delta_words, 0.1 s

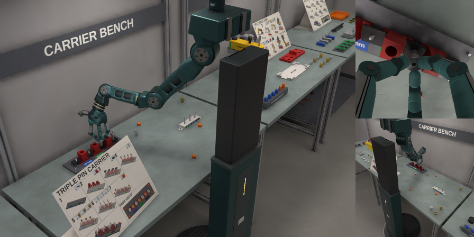R -403 1088 1622, 1 100 -1, 73 0 69, 14, tips 0 -17 153, 12 7 152, -13 8 152. Base. Camera 1174, -1 52 85, 100 1 0

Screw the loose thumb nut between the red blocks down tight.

R down 8 near 1 cw 28 open 1t500501499i501500501m500499501 B500500500
